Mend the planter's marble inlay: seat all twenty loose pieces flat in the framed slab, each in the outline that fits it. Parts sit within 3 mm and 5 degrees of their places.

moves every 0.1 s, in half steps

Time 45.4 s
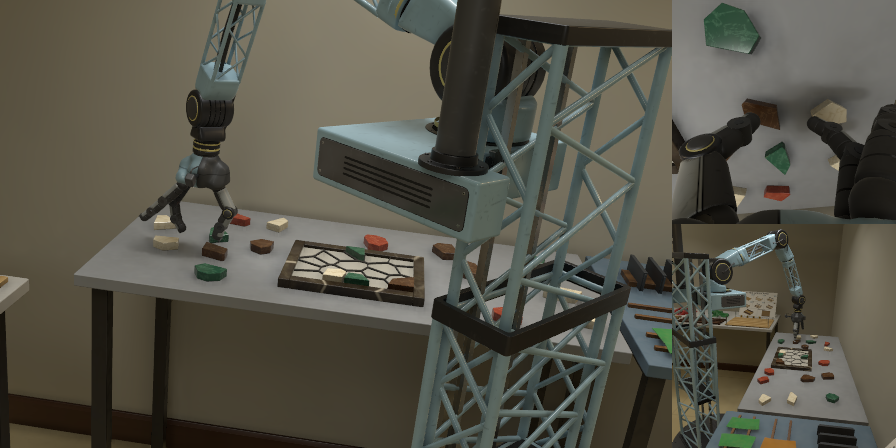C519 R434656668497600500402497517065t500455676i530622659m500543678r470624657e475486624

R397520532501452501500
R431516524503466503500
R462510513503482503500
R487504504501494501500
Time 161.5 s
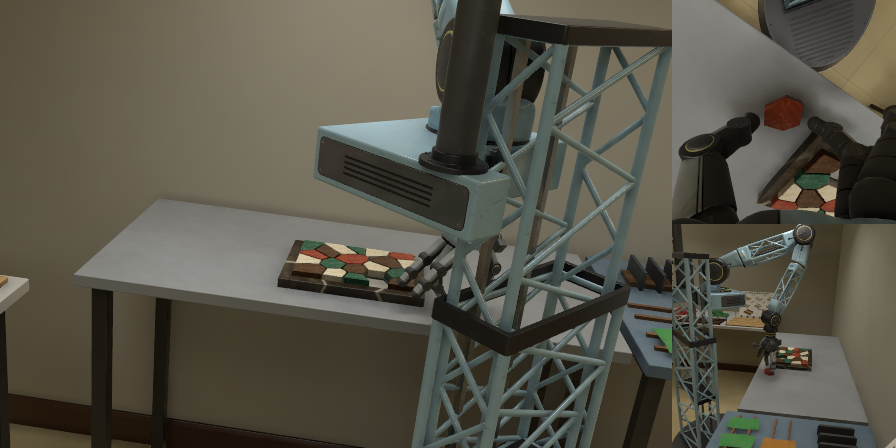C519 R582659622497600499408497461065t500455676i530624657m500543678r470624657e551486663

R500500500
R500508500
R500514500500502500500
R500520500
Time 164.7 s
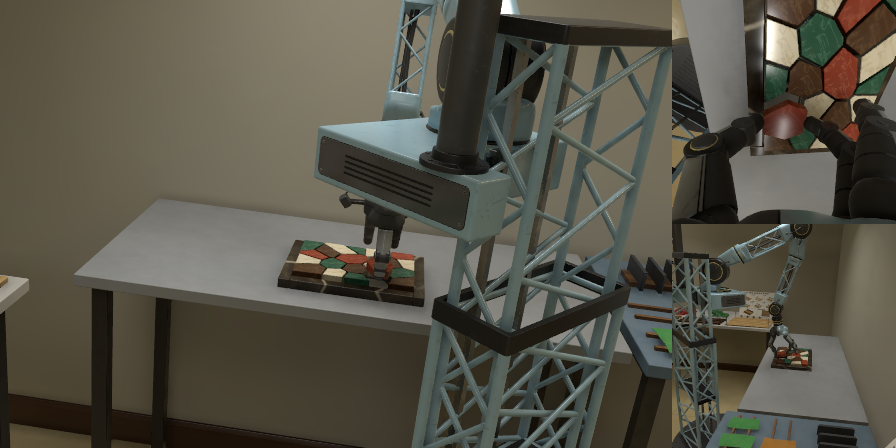C519 R540653639501599515506485599054t500461676i530598675m500537678r470595676e549473656

hold
hold
R499504499
R497510500
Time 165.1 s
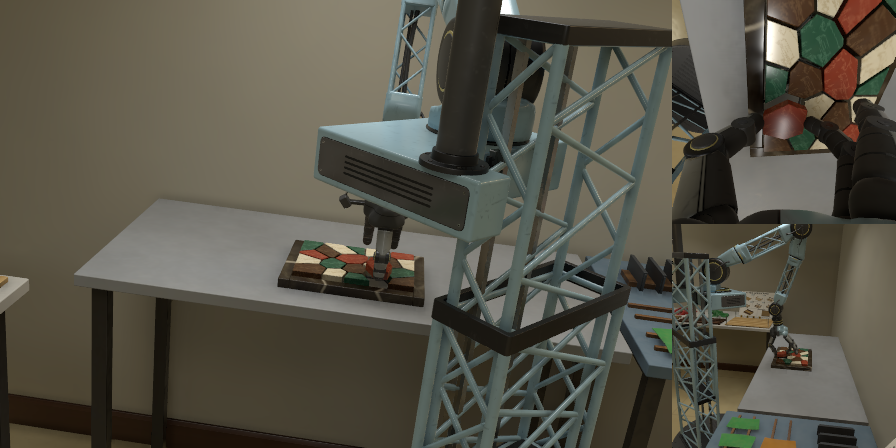C519 R540654639501599515506485599054t500461676i530598675m500537678r470594676e549473656

R497514500
R500516500
R501514499
R500512500t500506499m500490498
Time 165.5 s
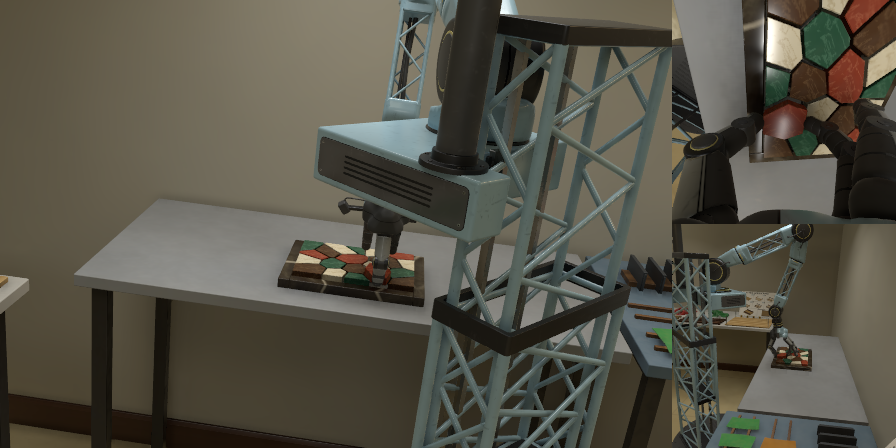C519 R540657639501599515506485599054t500461676i530598675m500537678r470594676e549477658

R500508500t500502500m500497500
R500506500t500499500m500501500
hold
Rt500499500m500501500
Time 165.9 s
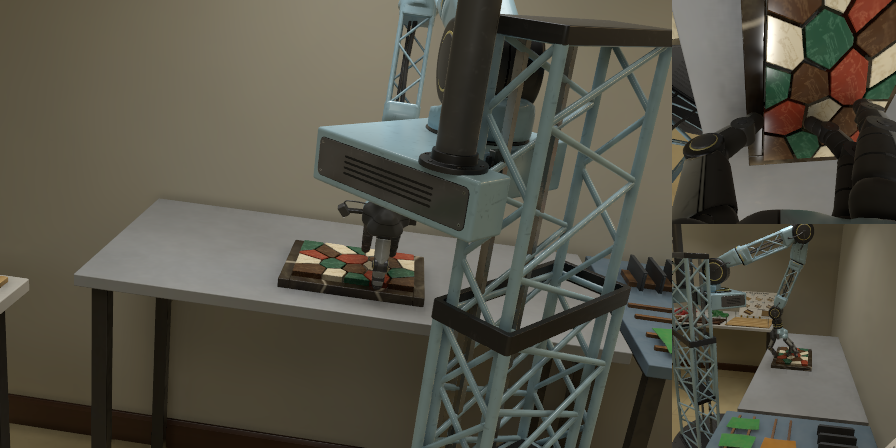C519 R539658639501599515506485599055t500460676i530598675m500538678r470594676e549479659

R500500500t500497500i500509495m500503500r500510495
Ri500515491r500520489
Rt500497500i500519487r500518490
Ri500517488r500519488
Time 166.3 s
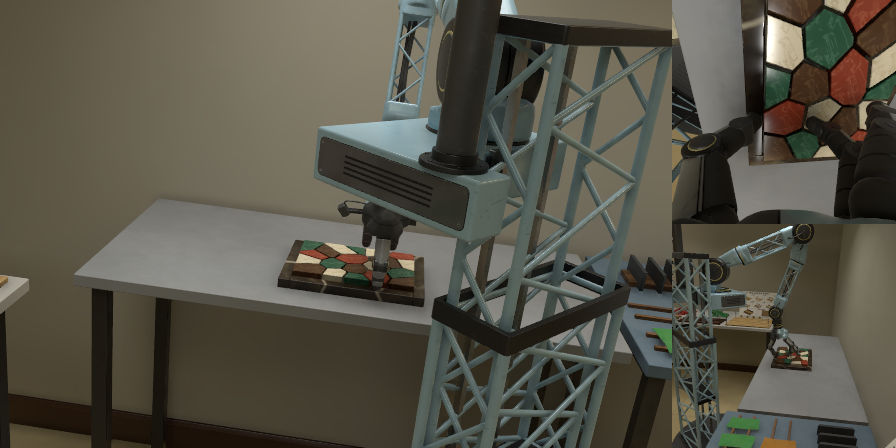C519 R539659639501599515506485599060t500457676i530614666m500541678r470612666e549479659

Ri500511491r500513491
R500494500i500507494r500509493
R500486500i500504496r500504496
R500464500
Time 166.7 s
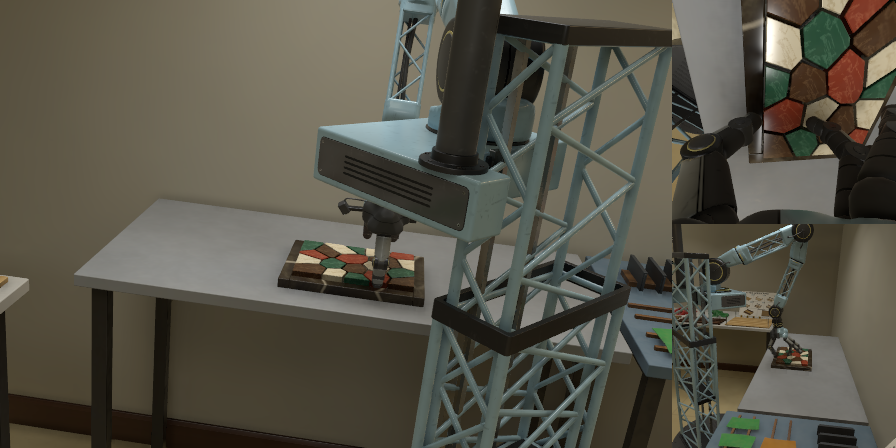C519 R539657639501599515506485599061t500457676i530623658m500541678r470623658e549477658

R499444501499500499500t500498500m500502500e502434465
R491426514497500500500t500495500i500501499m500505500e500410446
R486418528494500500500t500491500m500508500e483396429
R479414541492500500500t500489500m500511500
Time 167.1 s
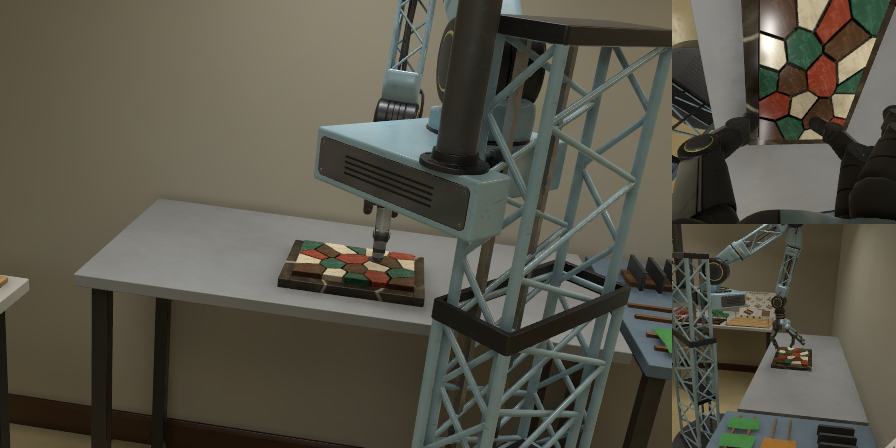C519 R538641643501599513505487599072t500452676i530624657m500547678r470624657e548460648

R473416549492500500500t500489500m500511500
R470416552492500500500t500492500
R473418552492500500500
R473420549492500500500
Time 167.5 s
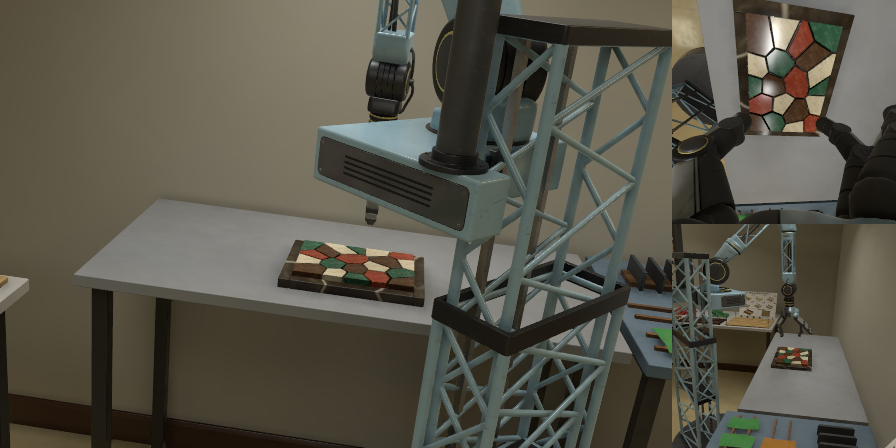C519 R532624653500600507506493600090t500443676i530624657m500555678r470624657e536442629

R477426539492500500500e454454428
R486430528e475460438
R496448516e487470453
R499470507499500499500e492484472
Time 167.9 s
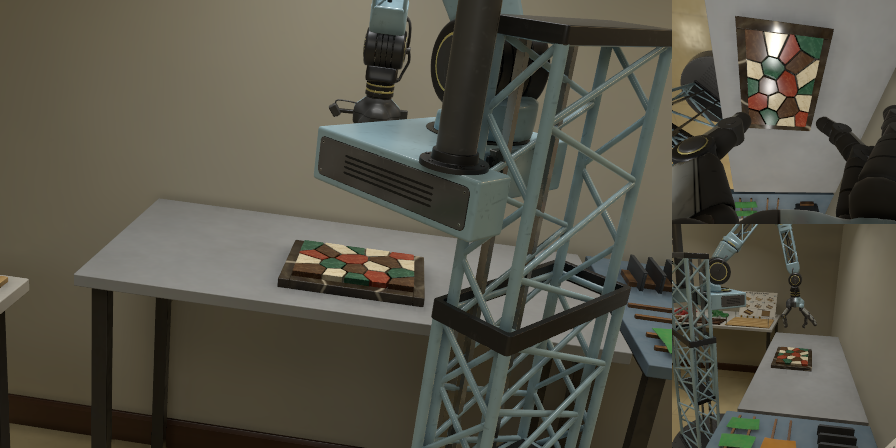C519 R529611658500600504506496600090t500442676i530624657m500556678r470624657e530433616

R499488501e494494489
Re497498497
hold
hold
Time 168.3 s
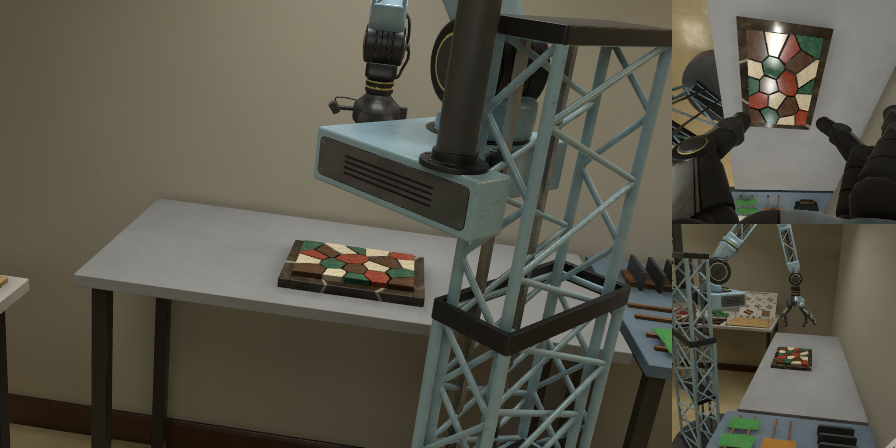C519 R529610658501600503506497600090t500442676i530624657m500556678r470624657e529433614

hold
hold
R500500500
hold
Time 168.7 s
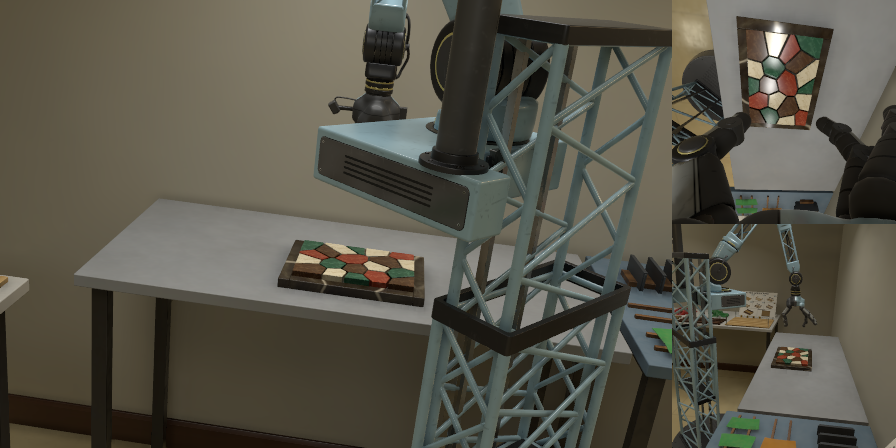C519 R529610658501600503506497600090t500442676i530624657m500556678r470624657e529433614

hold
hold
hold
